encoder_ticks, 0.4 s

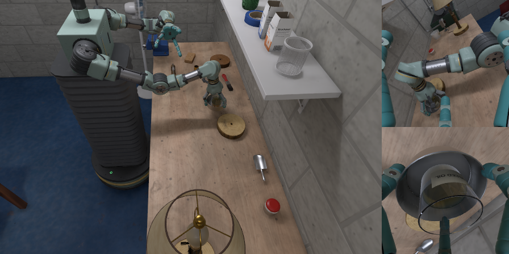R joints 59 -4 -4 52 140 120 140, 698 -165 99, 23 1 -97, 97 9 23, 111, tips 0 -66 148, 56 28 147, -55 30 147. L joints 58 35 -45 121 -96 50 -121, 446 -38 395, 9 -99 -13, -100 -8 -3, 142, tips 0 82 147, 71 -41 147, -71 -41 147. Torso joints 461. Camera 432 -1127 1005, 8 64 -76, 100 -9 3
2715,2008,2006,2639,3641,3408,3636,111,0,-66,148,56,28,147,-55,30,147,2711,2444,1538,3420,954,2622,667,142,0,82,147,71,-41,147,-71,-41,147,461

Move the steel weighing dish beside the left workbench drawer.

2766,1961,2080,2445,3675,3197,3716,96,1,-49,149,31,14,146,-33,17,147,2711,2444,1538,3421,954,2622,668,142,0,82,147,71,-41,147,-71,-41,147,461
